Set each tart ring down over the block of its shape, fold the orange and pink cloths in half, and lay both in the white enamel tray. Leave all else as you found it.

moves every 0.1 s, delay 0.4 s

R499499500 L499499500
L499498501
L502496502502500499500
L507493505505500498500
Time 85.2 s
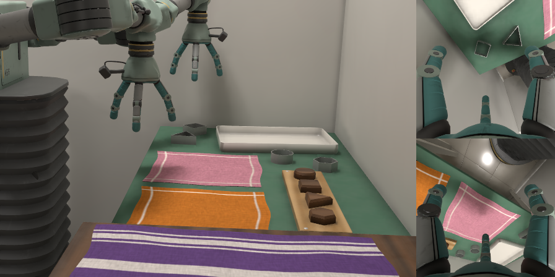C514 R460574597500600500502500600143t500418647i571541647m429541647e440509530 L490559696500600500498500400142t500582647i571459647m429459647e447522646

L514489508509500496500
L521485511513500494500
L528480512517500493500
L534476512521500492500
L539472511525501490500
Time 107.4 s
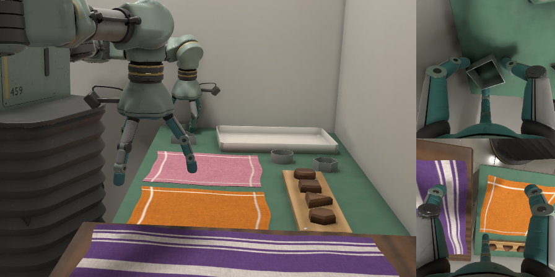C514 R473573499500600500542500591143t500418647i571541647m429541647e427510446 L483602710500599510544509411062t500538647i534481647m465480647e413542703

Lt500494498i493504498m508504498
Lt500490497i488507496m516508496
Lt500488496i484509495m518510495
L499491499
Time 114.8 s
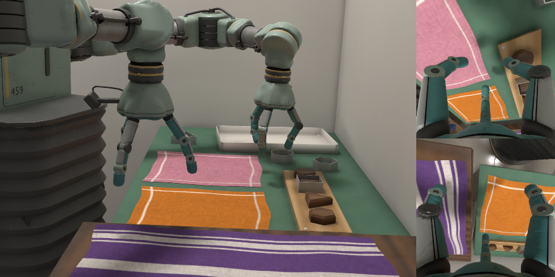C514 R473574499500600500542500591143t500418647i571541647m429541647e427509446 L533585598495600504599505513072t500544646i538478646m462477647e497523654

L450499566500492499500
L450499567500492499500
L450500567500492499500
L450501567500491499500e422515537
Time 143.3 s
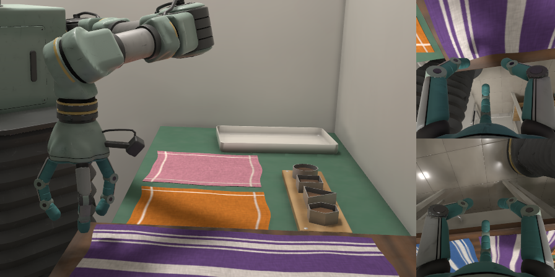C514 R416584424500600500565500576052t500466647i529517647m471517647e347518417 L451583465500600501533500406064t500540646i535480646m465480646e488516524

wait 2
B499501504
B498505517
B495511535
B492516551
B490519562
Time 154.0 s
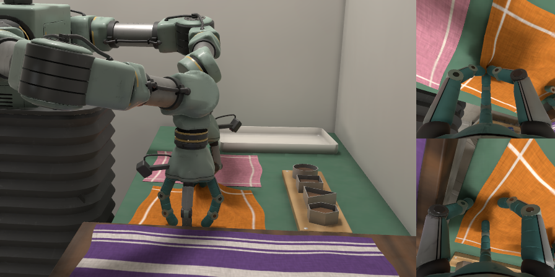C514 R492603506500600500506500600050t500467647i530516647m471516647e445528456 L495598556502600499584498446003t500511644i508496643m492497643e490526625

R499507503t500506497i485495496m512495496
R499506505t500507496i483492495m515492495
hold
R501505502
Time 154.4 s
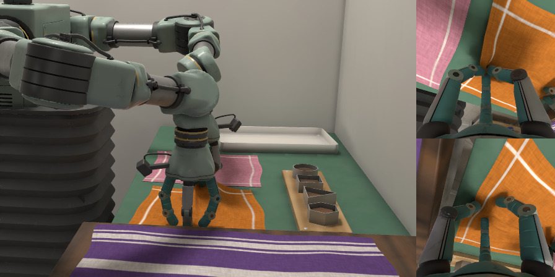C514 R492603507500600500506500600036t500481647i527514647m476513647e446528456 L495598556502600499584498446003t500511644i508496643m492497643e490526625

hold
Rt500502501i495498499
Rt500502501m502499500
hold
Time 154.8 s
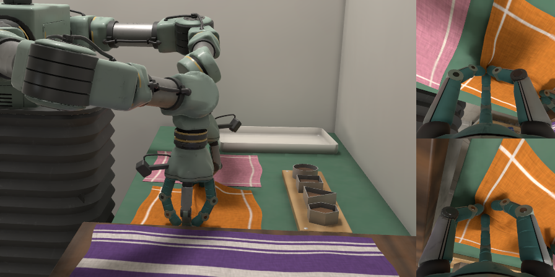C514 R492604508499600500506500600012t500487643i515507643m489506642e447528457 L495598556502600499584498446003t500511644i508496643m492497643e490526625

Rt500502500i497499499m502499500
Rt500503500i497499499m502499499
Rt500505499i496498498m504498498
R500501502t500507498i493496497m507496496
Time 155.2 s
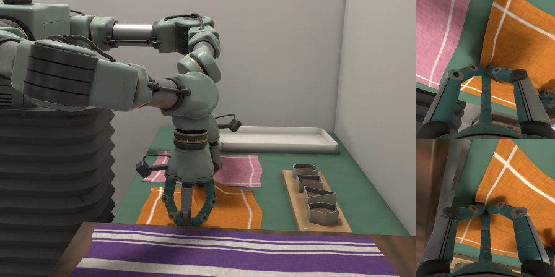C514 R492604507500600499506501600008t500488643i511506643m491505642e447528457 L495598556502600499584498446003t500511644i508496643m492497643e490526625

R499499501500500500500
R499497502t500507497i493497497m508496496
R499495503t500507497m508495496
R498495503i493497496
Rm509495495
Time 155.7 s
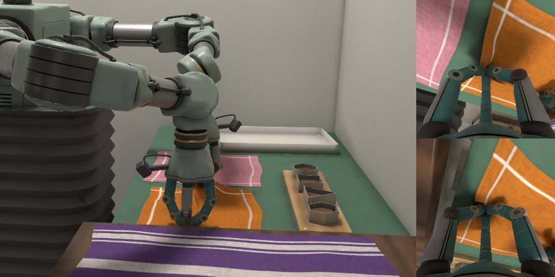C514 R492604507500600499506501600003t500490643i508504642m492505642e447528457 L496598556502600499584498446003t500511644i508496643m492497643e490526625

Rt500507497m509494495
hold
Ri492497496
hold
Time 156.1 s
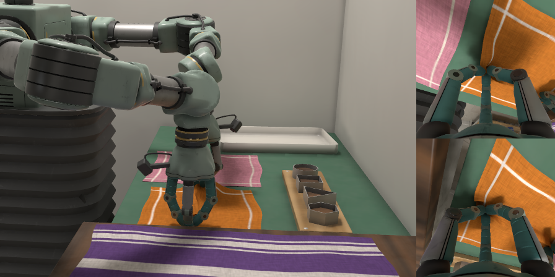C514 R492603508499600499506501600002t500491643i508503642m492505642e447528457 L496598556502600499584498446003t500511644i508496643m492497643e490525625

R497492501m510493495 L497494501
R494481501t500507497 L493486501
R489467502 L488475501
R484455502t500508496 L483465502
R477449502i491497496m511493494 L477459502
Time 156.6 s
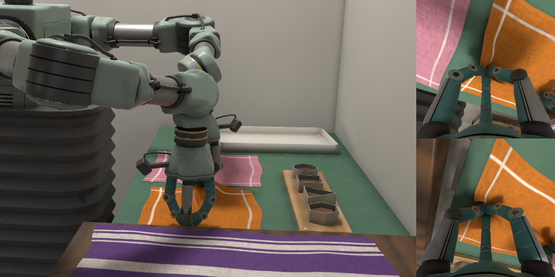C514 R492602508499600499506501600002t500492644i508503642m492506643e447528457 L495598556502600499584498446003t500511644i508496643m492497643e490525625

R471447502t500508496 L472456502
R466449502 L466455502
R462452502t500509496i491497495e480479491 L462455503
R476467502e488485495 L475469502
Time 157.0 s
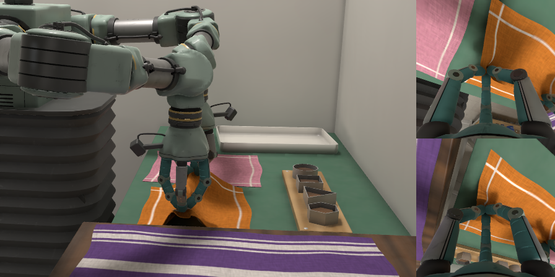C514 R487590508500600499506501600002t500492644i508502642m492506643e443522455 L491588556502600499584498446003t500511644i508496643m492497643e489519626

R503493501t500509495m512492493e504493504 L503493501
R530515500t500509495i490496495 L530515500
R548525499 L548525499
R554525499 L554525499
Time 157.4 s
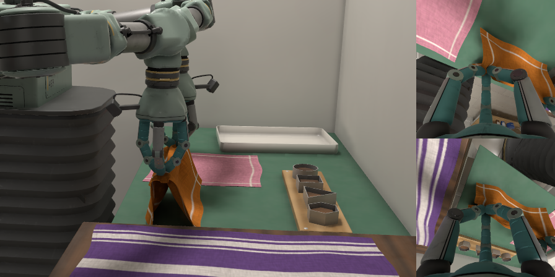C514 R477574509500600499506501600001t500492645i507502643m492506644e436515452 L480574557502600499584498446003t500511644i508496643m492497643e488509627

R554524499 L554523499
R552524499t500510495 L552524499
R550527499 L550528500
R548531499 L549532499
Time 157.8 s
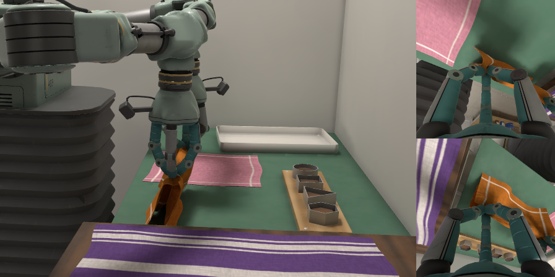C514 R489580508499600499507501600001t500492645i507502643m492506644e443516456 L493580556501600500584499446003t500511644i508496643m492497643e489513626

R547535499i490496494m513491493 L547534499
R542533499 L542533500
R534527499 L533527500
R523518500m513491492 L522518501
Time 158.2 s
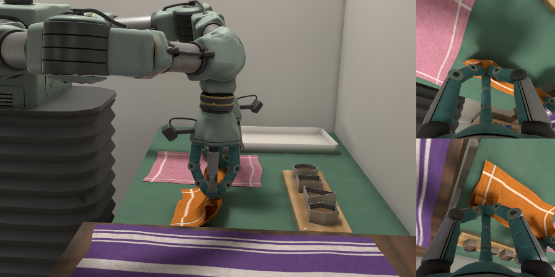C514 R507590507499600499507501600000t500493645i507502643m492506644e454521463 L510590554501600500584499446003t500511644i508496643m492497643e489520621

Rt500511494i489497494 L511508501
R503502501
R500499501
L499499501
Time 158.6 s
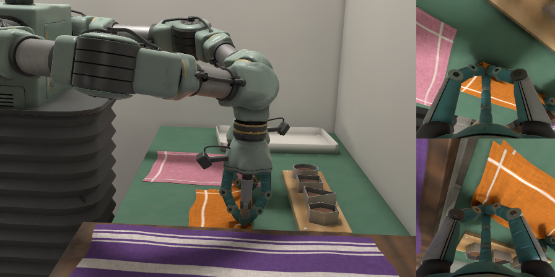C514 R520600506499600499506501600000t500492645i507501643m492506645e461527470 L523600553501600499584499446003t500511644i508496643m492497643e487528614

hold
hold
hold
Rt500510494i490497494 L498498501t500492496m510504495
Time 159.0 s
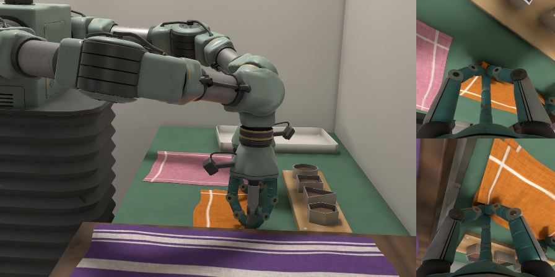C514 R521601506499600499506501600000t500492645i507501643m492506645e462527470 L524601553502600499584498446003t500511644i508496643m492497643e487529614

R499497501t500502498i497501498m505496496 L498497501t500499498i497502497m503500498
R499496501t500486501i511509502m490504501 Lt500512501i511494501m489492502
Rt500479501i521515503m480511502 L499496501t500521502i520488503m480487503
R499496501t500477501i523516503m478512502 Lt500521503i521487504m478486504
R498495501t500484501i515509502m485509502 L498495501i514491502m486492502
R498485501t500492500m494504500 L498485502i506496501
R497473504 L497473505t500501500i502499500
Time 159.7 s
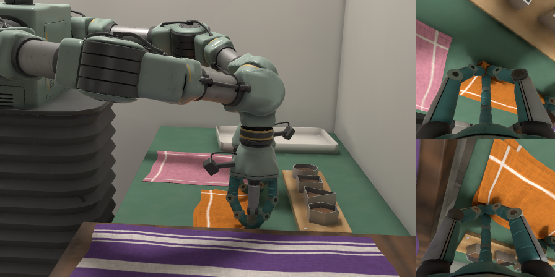C514 R521601506499600499506501600010t500486646i511505644m489507644e462527470 L524601553502600499584498446013t500517644i512494643m489494643e487529613

R493458516 L493458518
R487450532 L487451534
R480459550 L479459555
R475474563e515485522 L474475569500500501500e504481578
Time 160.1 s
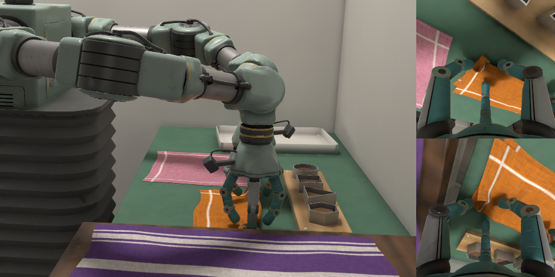C514 R521598506500600499506501600052t500466647i529517647m471517647e462525470 L524598553502600499584498446051t500534647i529483647m471483646e487526614

R472490570 L471490577e500492582
R471496572500499500500 L470497579
R470499572 L470499579
R470500572 L469500580
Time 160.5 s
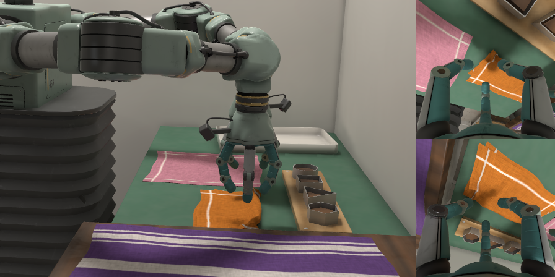C514 R517584517500600499506501600052t500466646i529517647m471517646e464518473 L521584565502600499584498446051t500534647i529483647m471483646e490515633

R470500573 L469500580
R470501573 L469502580501500502500
R470503572501499500500 L470504578
R472505568 L472505574
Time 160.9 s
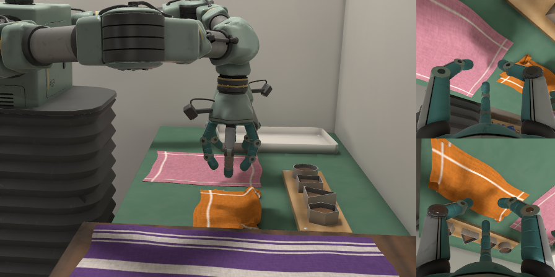C514 R509583541500600499506501600052t500466646i529517647m471517646e472517485 L512583592502600499584498446051t500534647i529483647m471483646e487514662

R476505556 L476505561
R482504542 L481503546
R490501524 L488502526
R495500510
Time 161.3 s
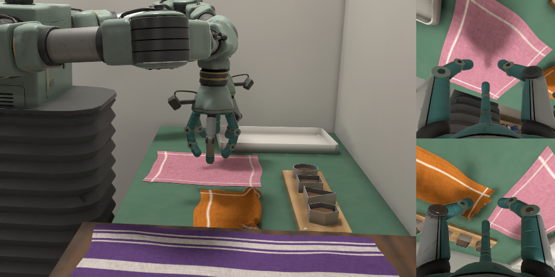C514 R500584566500600499505501600052t500466646i529517647m471517646e481519502 L503584619501600500584499446051t500534647i529483647m471483646e477514687

hold
hold
hold
hold
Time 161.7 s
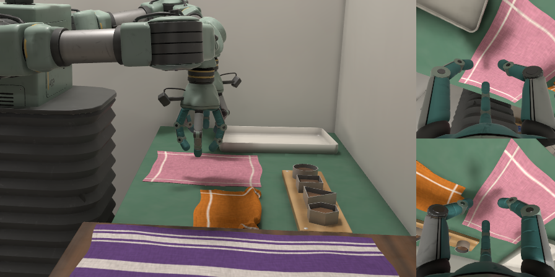C514 R495585580500600499505501600052t500466646i529517647m471517646e484521511 L498586635500600499584499446051t500534647i529483647m471483646e470515698

L499498500
hold
R499499498 L500498499
L500498498
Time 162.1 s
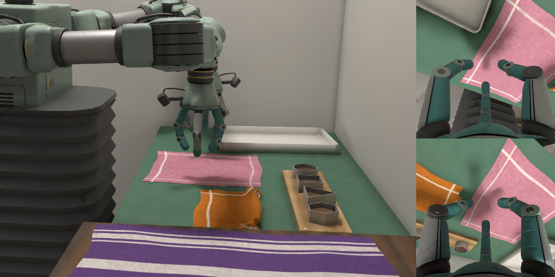C514 R495586580500600500505500600052t500466646i529517647m471517646e484521512 L498586635500600500584500446051t500534647i529483647m471483646e470515698

hold
hold
hold
R499511499 L499511499
